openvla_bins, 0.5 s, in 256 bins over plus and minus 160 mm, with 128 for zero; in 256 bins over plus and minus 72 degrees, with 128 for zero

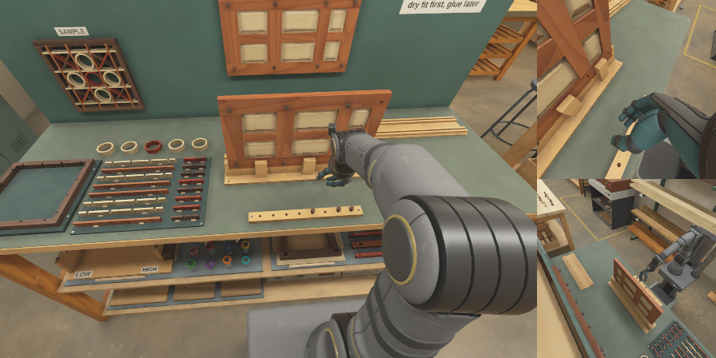R 160 1 693, -50 24 83, 85 30 43, 24, tips 12 21 104, 21 57 105, 5 58 106. Base. Head -5 48. Camera 1493, 0 -67 -74

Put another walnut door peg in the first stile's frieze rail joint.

113 159 130 113 132 64 78 128 128 128 128 128 128 128 128 128 128 128 128 128 128
